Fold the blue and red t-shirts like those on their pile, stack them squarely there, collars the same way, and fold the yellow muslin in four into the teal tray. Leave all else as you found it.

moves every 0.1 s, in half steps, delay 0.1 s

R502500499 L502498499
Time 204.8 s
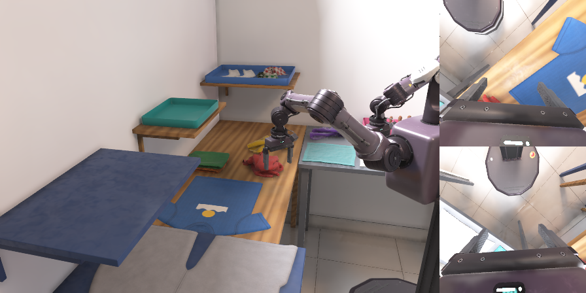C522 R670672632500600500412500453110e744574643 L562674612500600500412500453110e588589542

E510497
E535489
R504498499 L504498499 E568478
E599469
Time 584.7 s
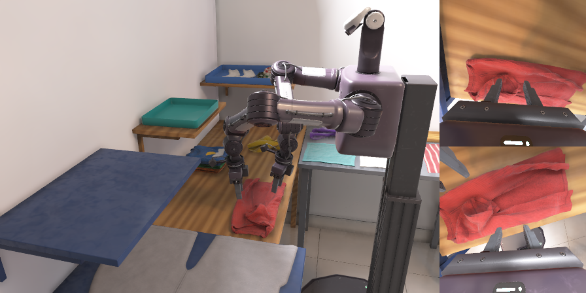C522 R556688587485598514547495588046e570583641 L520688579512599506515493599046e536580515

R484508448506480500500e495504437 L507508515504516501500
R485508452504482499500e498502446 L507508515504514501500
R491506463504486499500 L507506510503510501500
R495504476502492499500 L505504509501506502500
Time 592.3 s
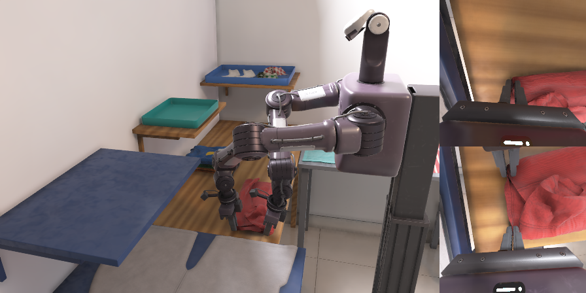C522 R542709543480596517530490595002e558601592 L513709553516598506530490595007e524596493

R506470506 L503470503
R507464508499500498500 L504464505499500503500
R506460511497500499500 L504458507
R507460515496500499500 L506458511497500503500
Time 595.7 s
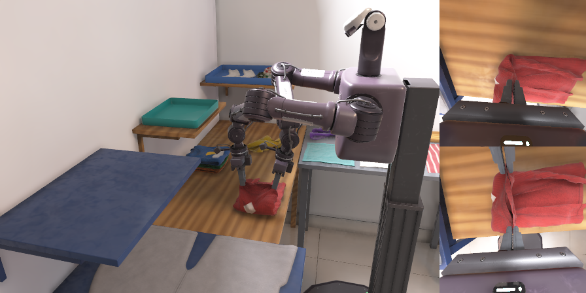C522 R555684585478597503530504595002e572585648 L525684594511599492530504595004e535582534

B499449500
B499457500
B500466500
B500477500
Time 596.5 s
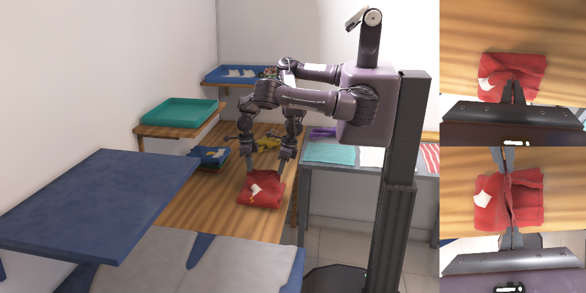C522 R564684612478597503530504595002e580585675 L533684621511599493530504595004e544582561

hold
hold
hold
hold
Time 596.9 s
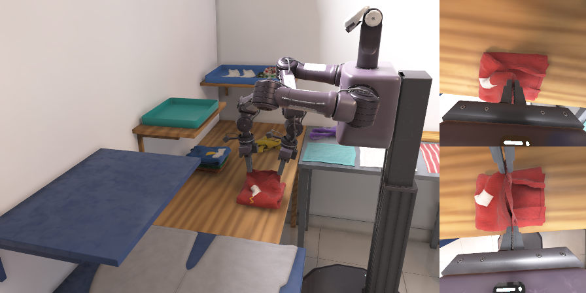C522 R564683612478597503530504595002e580585675 L533684621511599493530504595004e544582561

hold
hold
hold
hold
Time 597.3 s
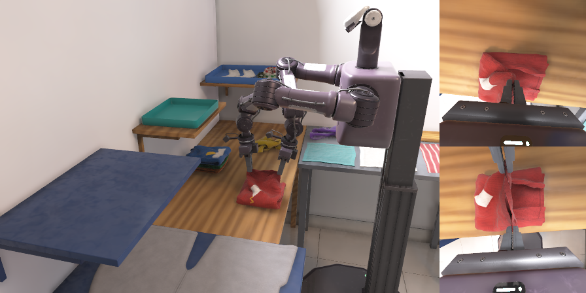C522 R564683612478597503530504595002e580585675 L533684621511599493530504595004e544582561

hold
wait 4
R504500505 L504500505
R504502513 L504500513
R507504521 L505504522
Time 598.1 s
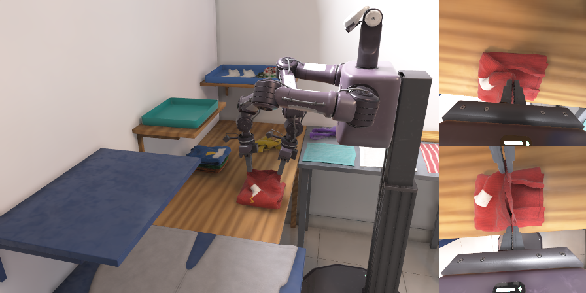C522 R564684612478597503530504595002e580585676 L534684622511599493530504595004e544583561

R508506525 L505506528
R509510529 L506510532
R508514533 L506512534
R510516532 L508516533503500501500
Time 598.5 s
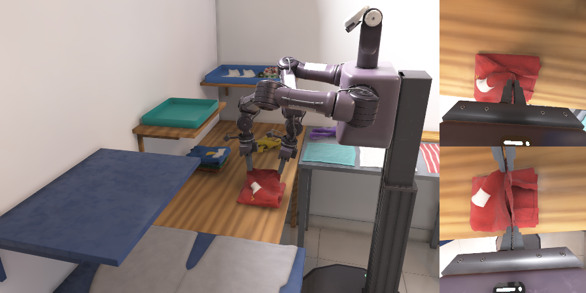C522 R565686618478597503530504595002e583585681 L534686628511599492530504595004e546585567

R510518531 L508518533
R509520529 L507520529
R507524529 L507522529
R507526527 L508526527
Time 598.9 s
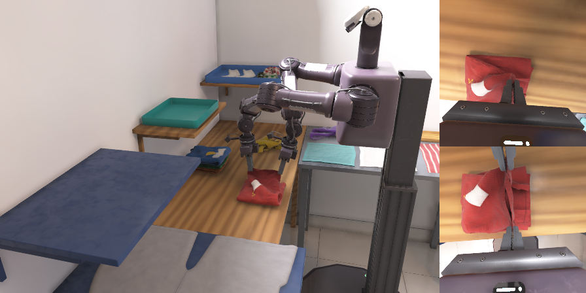C522 R567690625478597503530504595002e586587687 L536690636511599493530503595004e549588575

R508528525 L508528525
R509530520 L506530519
R507532515 L507532515
R506530511e501510504 L505530509
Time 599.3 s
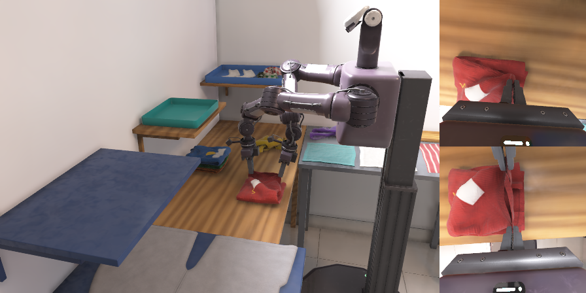C522 R568697631478597503530504595002e589591692 L537697641511599493530503595004e553594582

R504528507e499510498 L504526505e515522522
R503520503e500514500 L503520503
R503514501e500510500 L503512501e511512513
Re500508500 L503508497
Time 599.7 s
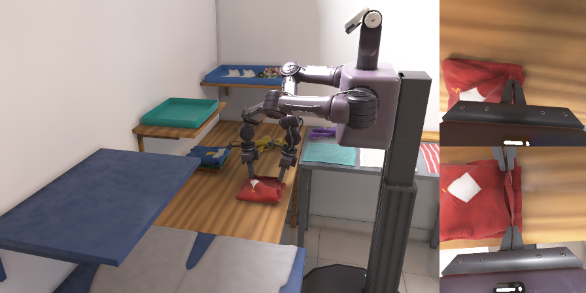C522 R569703633478597503530504595002e589593692 L537703643511599493530503595004e556599585

Le509502508
Re500504500
L501496497e509500508
Re500506500
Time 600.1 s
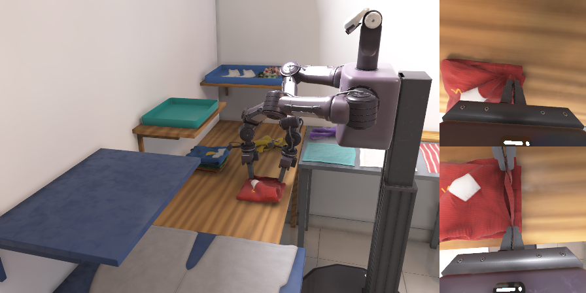C522 R569704633478597503530504595002e589593692 L538704643511599493530503595004e556599585

hold
hold
hold
hold
R499498496
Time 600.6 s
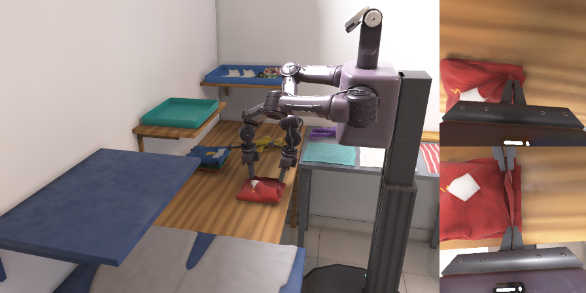C522 R569703633478597503530504595002e589593692 L538703643511599493530503595004e556599586

hold
L501498496
hold
hold
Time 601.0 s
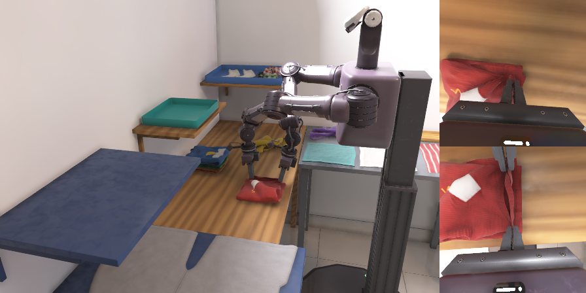C522 R568703633478597503530504595002e589593692 L537703643511599493530503595004e556599586

hold
R501498497503500501522 L503498497500500500520
hold
R501500497500500500500
L501498497
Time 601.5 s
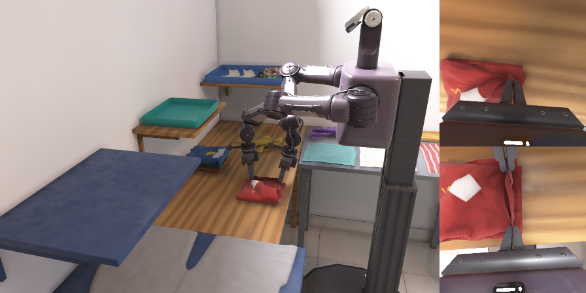C522 R568703633477597504530503595002e588593691 L537703643511599493530503595006e556599586

hold
hold
R501498497
hold
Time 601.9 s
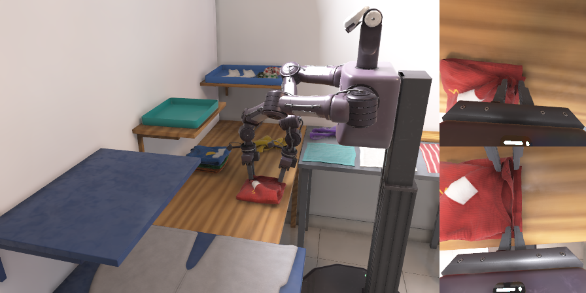C522 R569703633477597504530503595014e589594691 L537703643511599493530503595024e556599586

hold
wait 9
R503502503502500499500 L503500501502500499500
R505504509504500499500 L504504507504500499500
R509506516506500498500 L507508515506502498500
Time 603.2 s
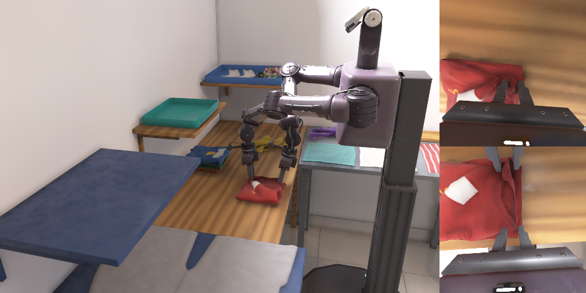C522 R569704633478597504530503595024e589594691 L537703643511599494530503595024e556599586

R511508522510502497500 L509508520508502498500
R513506529511502496500 L511506528510500497500
R513502536511500496510 L513502534511500496510
R512494530511500496500 L513494529514500498500
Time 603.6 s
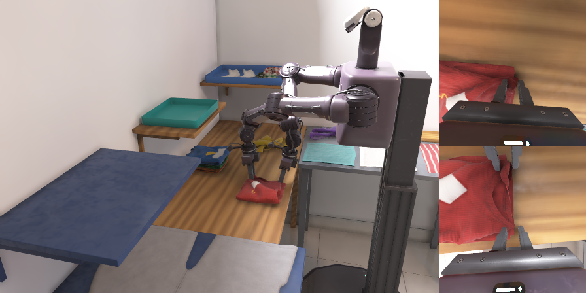C522 R571705638480597510531496595024e589594691 L539705648513599499530497595024e558602587

R509486520511500496524 L510486520512500498524
R506472511510500497500 L505472509510500497500
R504462505508500498500 L503460503508500498500
R502460499508500498500 L502458499508500498500
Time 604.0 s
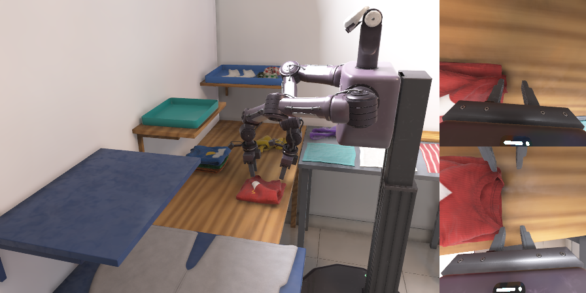C522 R572702644482597518530488595038e588592691 L541703654515599507531488595045e556601585

R500464494506500498500 L502462493
R498468488504500499500 L498468488504500499500
R498472488504500499500 L498472488504500499500
R498480488 L498480486
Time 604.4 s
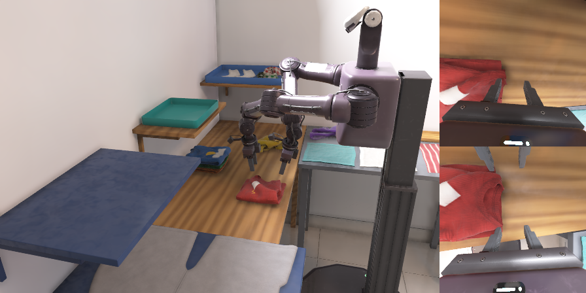C522 R572694643483596521530484594048e587587689 L540694653516598511530484594048e552596580

R499486490 L500486487502500499500
R500492494 L502492493
hold
hold
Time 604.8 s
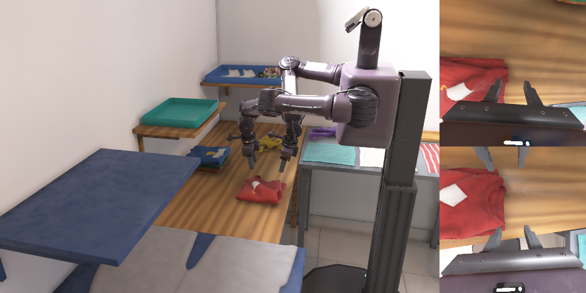C522 R572691641484596523530483594048e586586687 L540691651517598513530483594048e550594576

hold
hold
R501498497
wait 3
L501496489500496500512
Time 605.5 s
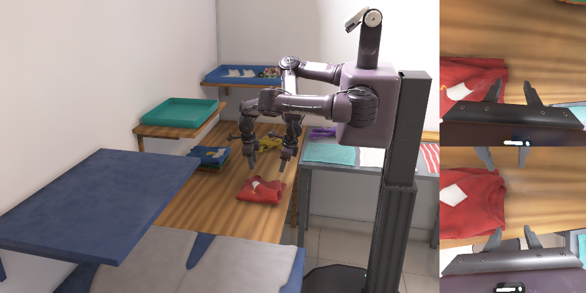C522 R572691641484596522530483594048e586586687 L540691651517598513530483594048e550594576

L498492482497492499500
L495488472497488499500
L495486466497486499500
L495484458496482499500
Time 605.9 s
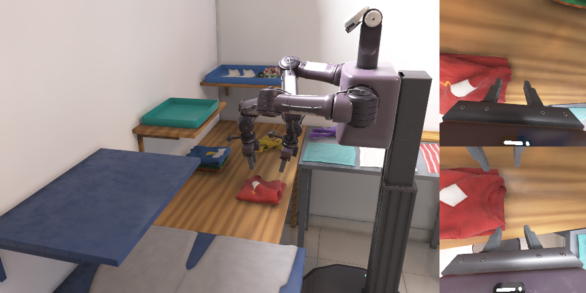C522 R572691642484596522530483594048e586585687 L539690648517598512525484595052e548593573

L496482453493480498500
L498482453493480498500
L499486452495480497508
L502490453496480499500
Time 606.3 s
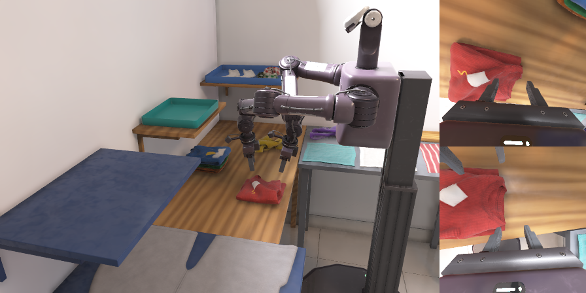C522 R572691641484596522530483594048e586585687 L538687639516598510511488599060e544591564

L503494455494478500500
L506496454494474500500
L512496452494472500500
L517496448494472502500e490498457
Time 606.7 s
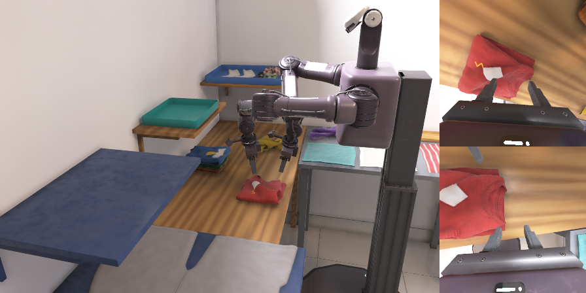C522 R572691641484596522530483594048e586585687 L538685629515598509493492599068e542591554

L519498448494472502500e494496456
L524498450494470502500
L527500452492470501500
L527496458492472501500
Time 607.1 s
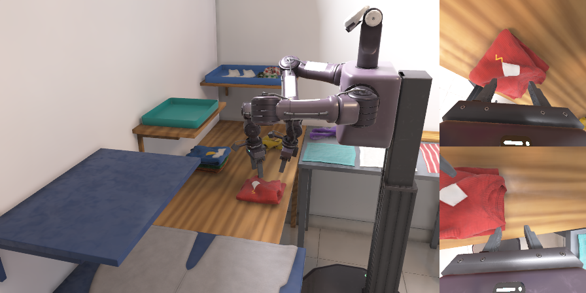C522 R572692641484596523530483594048e586586687 L542685618512599508471496596068e541591543

L528500464492472502500
L528502470495476504500
L528508474493480504500e499496496
L527524481493484504500e497502511
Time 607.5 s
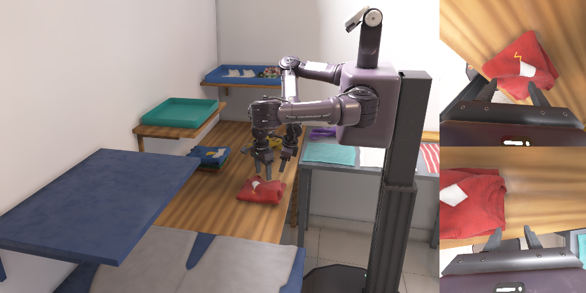C522 R571691641484596523530483594048e586585687 L548685610508600505452499588068e541592537

L523540486494490506500
L516546491495494504500
L509546495497496503500
L503546497
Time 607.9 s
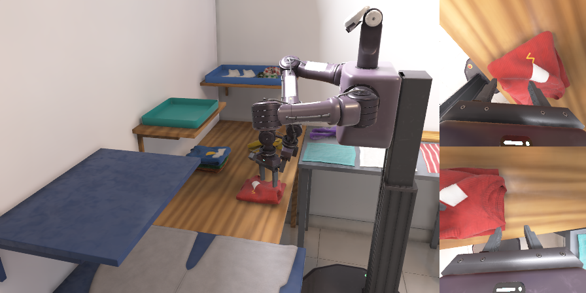C522 R572691641484596523530483594048e586585687 L552693607505600501444502583068e541594539

L502544499
L502540499
L502536499
L502528499
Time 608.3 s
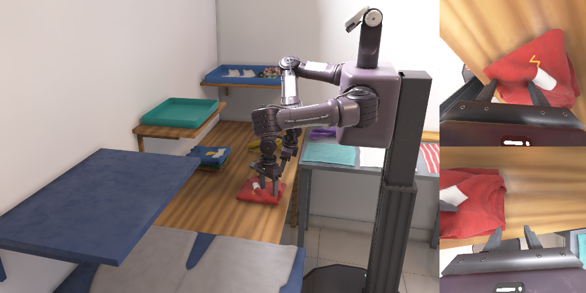C522 R571691641484596523530483594048e586585687 L552703606504600500444502583068e541600541

L502518499
L502508499
L502502499
hold
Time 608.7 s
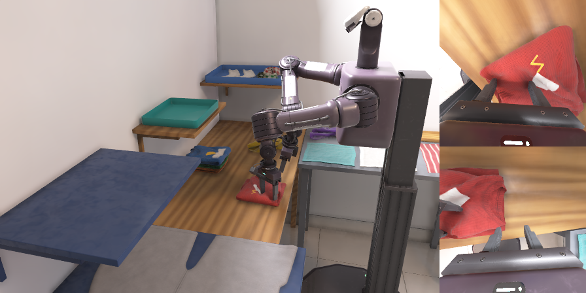C522 R572691641484596523530483594048e586585687 L552707607504600500444502583068e542603542

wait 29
L502502499
L501502502
L501504504
L502504506
L502504508
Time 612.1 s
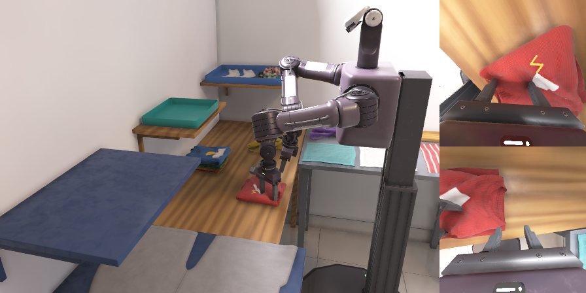C522 R572691641484596523530483594048e586585687 L552708607504600500444502583068e542603542

L505502509502498499500
L505502509
L504502507500500500500
L506500505
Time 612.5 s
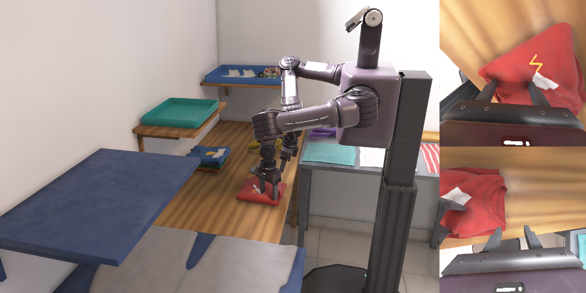C522 R572691641484596523530483594048e586585687 L553708609504600501443502582068e542604543

L506500505
hold
hold
hold
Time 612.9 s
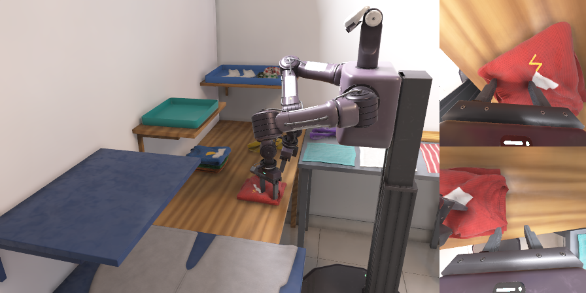C522 R572691641484596523530483594048e586585687 L553708609504600500443502582068e542604545

L503492501
L503480501
L503468501e497480497
L500458500e496474495
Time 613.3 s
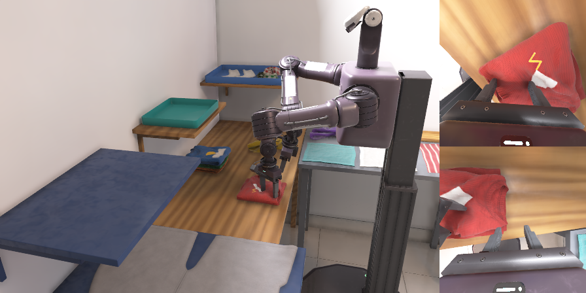C522 R571691641484596523530483594048e586585687 L553705610504600501443502582068e542603544

L502452499e497472497
L499450503500502500492
L489450506501510497500
L481450512505516494500
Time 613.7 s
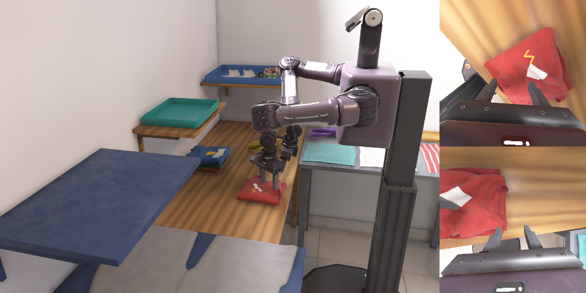C522 R572691641484596523530483594048e586585687 L553695610504600501445502583068e541597543

L469456516506520494500
L463466522507522496488
L464480526508524498500
L471492528508526498500
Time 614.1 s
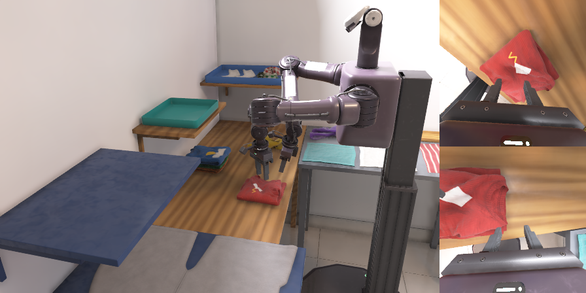C522 R571691641484596523530483594048e586585687 L545687614508600505458499591048e541591542

L477498533506530498500
L479498538506532498500
L483498545508530498500
L488498548508530498500
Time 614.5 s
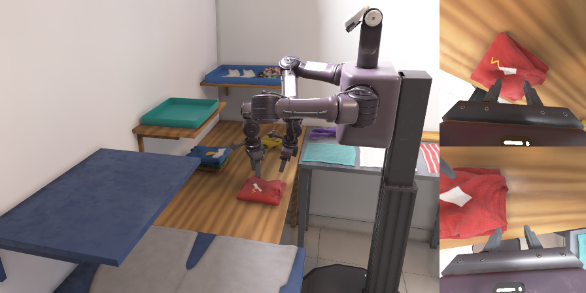C522 R571691641484596523530483594048e586585687 L540686622512599507480495598048e541590548

L492500549506532500500
L495498550506530500500
L499500549508528499500
L502502546508528499500
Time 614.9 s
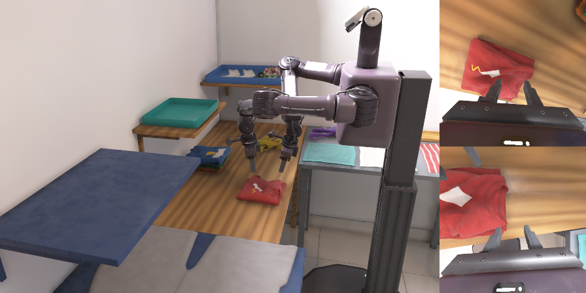C522 R572691641484596523530483594048e586585687 L538686633515598509503491599048e543590558

L506508546506526500500
L507512548507522502500
L510516545507518502500
L510518539507516502500
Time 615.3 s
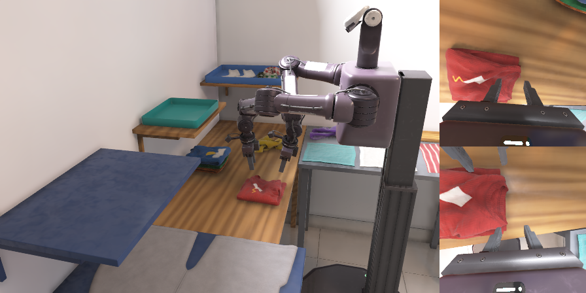C522 R572691641484596522530483594048e586585687 L538688644517598511522486597048e546591568

L509514529504512501500
L508510518504508501500
L505504509
hold
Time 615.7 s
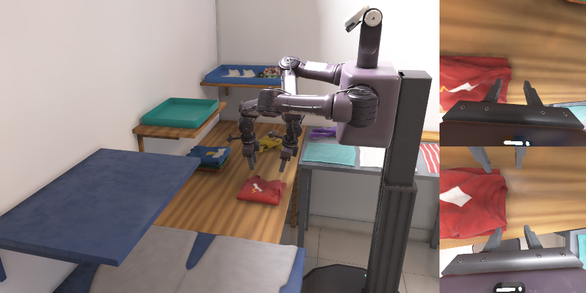C522 R572691642484596522530483594048e586585687 L540692650517598513530482594048e549594575

hold
hold
hold
Re502504499 Le502496508
Re502504499 L501496497e502500506
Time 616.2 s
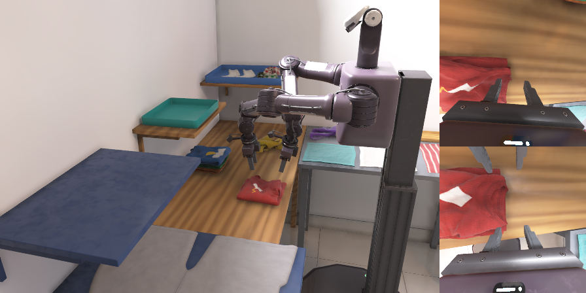C522 R572691641484596522530483594048e586585687 L540692650517598513530482594048e549594575

R501496497e505508503 Le501506502
Re505508503 Le500512500
Re505508503 Le500514500
Re505510503 Le503512501
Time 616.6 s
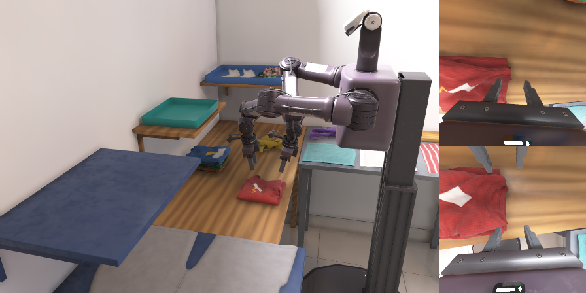C522 R572691641484596523530483594048e586587687 L540692650517598513530482594048e549594574

Re505510503 Le503512501
R502498499e505512503 Le503512501
Re507510502 Le503510501
Re509512503 Le502514499
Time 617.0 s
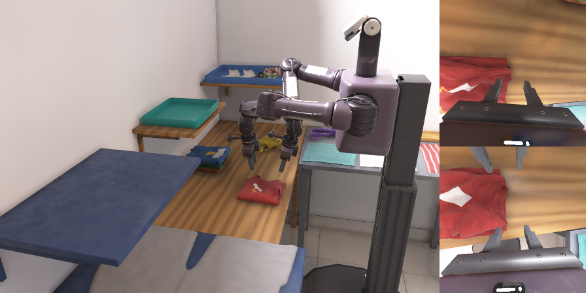C522 R572691641484596523530483594048e587588688 L540691650517598513530482594048e548597573

Re509520508 Le502522499
Re506514506 Le503516501
Re505510503 Le503512503
Re509514501 Le504518501
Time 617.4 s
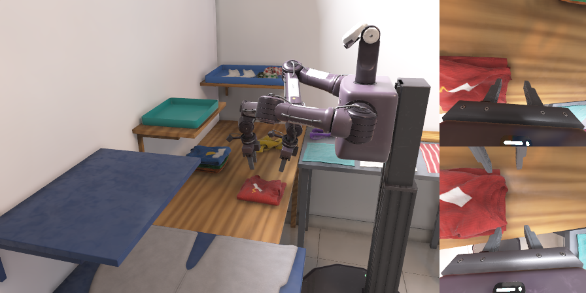C522 R572691642484596522530483594048e589591689 L540691650517598513530482594048e548599572

Re509514503 Le504518501
R502498499502500499500e509514503 Le504514501
Re509516503 Le504518501
R501500497e512518505 Le503520501
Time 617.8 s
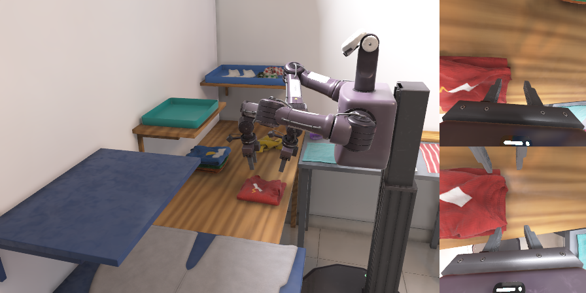C522 R572691642484596523530483594048e591593690 L540691650517598513530482594048e548602571

Re517522507 Le507524502
Re513516507 Le506520505
Re505508503 Le504508505
Re511514503 L501502497e506520505
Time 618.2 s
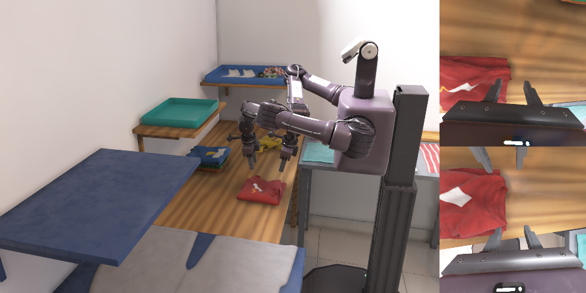C522 R571691642484596523530483594048e593596691 L540691650517598513530482594048e548605571

Re516514505 Le507522502
Re516510503 L502498499500500500500e506518505
Le504516505
R502500499e507504502 Le504510505
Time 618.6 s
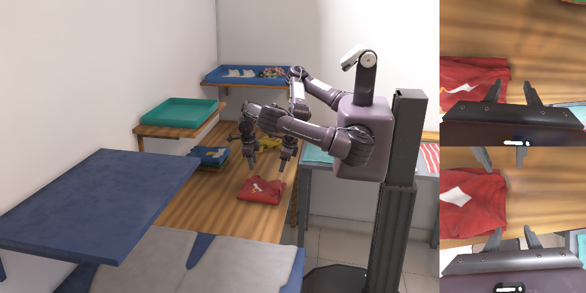C522 R571691641484596523530483594048e595598691 L540692650517598513530482594048e549608570

hold
hold
hold
R501500497
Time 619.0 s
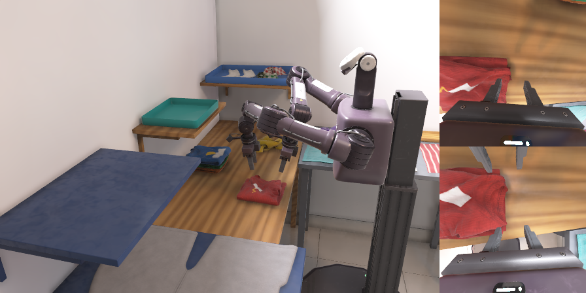C522 R572691642484596523530483594048e596598691 L540691650517598513530482594048e550609570

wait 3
R501500496 L500500494 B500500498
R498500492500498500500 L496500489500498500500 B500500495
R494498487500496500500 L495498485500496500500 B500500492
R493498483500494500500 L493498479500496500500 B500500488
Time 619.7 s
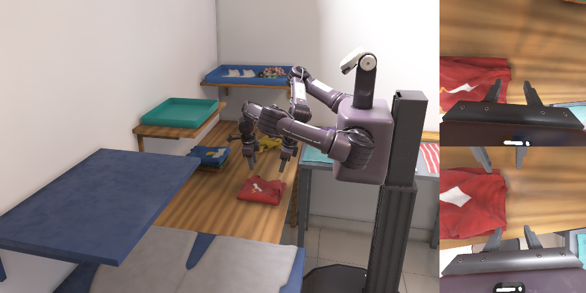C522 R571691641484596523530482594048e597598691 L540692650517598513530482594048e549609570

R492500482500494500500 L489498474500494500500 B500500485
R489500480500494500500 L486498471500492500500 B500500482
R487498477500492500500 L485500469500492500500 B500500481
R486498475501492502500 L486500467500492500500 B500500479
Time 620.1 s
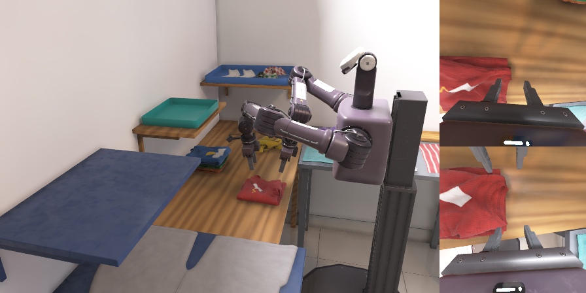C522 R571691641484596523530482594048e599598690 L540691650517598513530482594048e546609569

R488500475501492502500 L484498465500492500500 B500500479
R488500475500492500500 L486498465500492500500 B500500479
R488498477500492500500 L486500467500492500500 B500500480
R488498479500492500500 L487500471500492500500 B500500481
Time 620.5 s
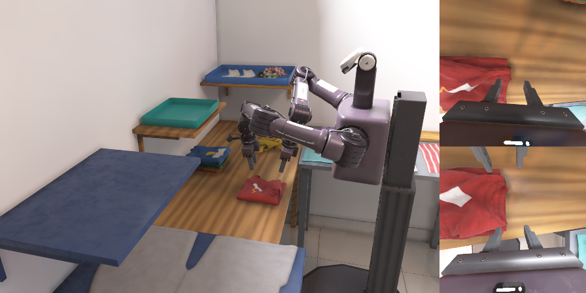C522 R571691641484596523530482594048e602598689 L540691650517598513530482594048e542609569

R489500481498492501500 L488498475500494500500 B500500483
R492500484 L491498478500496500500 B500500486
R495498489500496500500 L494498483500496500500 B500500490
R496498493 L496500488 B500500494
